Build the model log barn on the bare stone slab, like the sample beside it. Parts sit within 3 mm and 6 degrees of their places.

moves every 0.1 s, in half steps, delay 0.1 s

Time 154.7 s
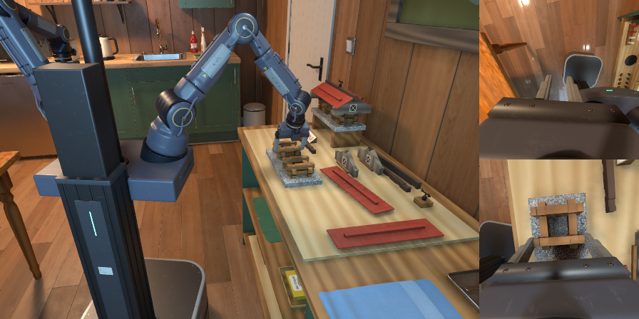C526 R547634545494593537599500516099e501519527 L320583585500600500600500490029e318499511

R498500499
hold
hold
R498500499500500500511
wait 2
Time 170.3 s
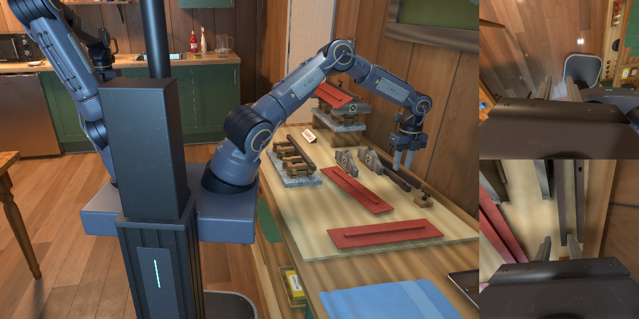C526 R639633498500600499599501517032e570539495 L379583535500600500600500490029e378499461

R506510502
R503506499
R500504500
R498502499
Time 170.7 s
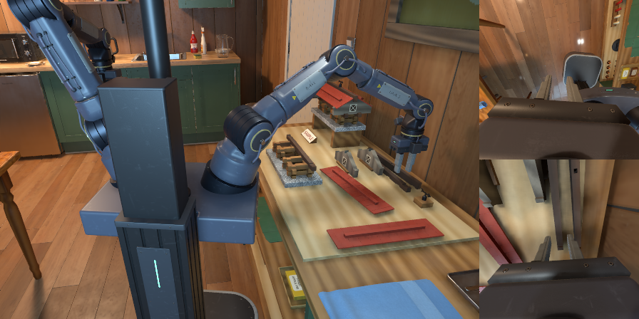C526 R641635499500600499599500517032e571541495 L379583535500600500600500490029e378499461

R498502499
hold
hold
hold
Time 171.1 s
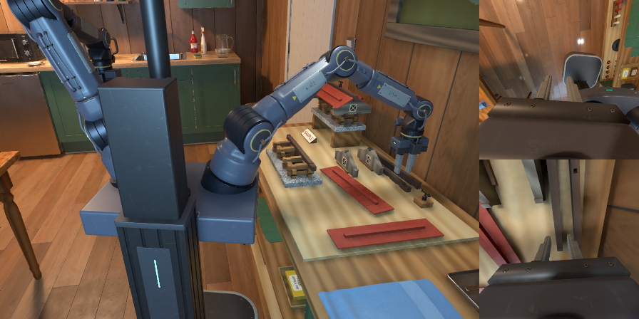C526 R641636499500600500599500517032e571541495 L379583535500600500600500490029e378499461

hold
hold
R498498496
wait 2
R498496499
hold
R497498501
R495506511
R492514526
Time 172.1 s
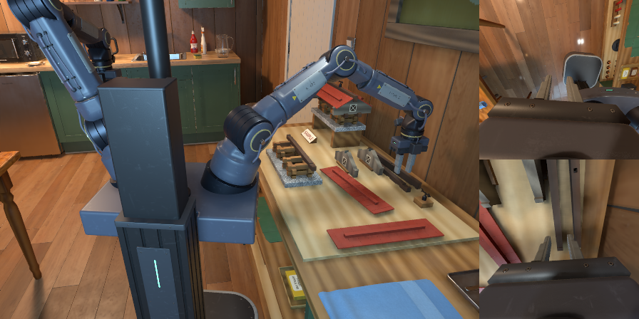C526 R641636499500600500599500517032e571542495 L379583535500600500600500490029e378499461

R489528541
R488538547
R491540535e500530524
R497532515e502524516
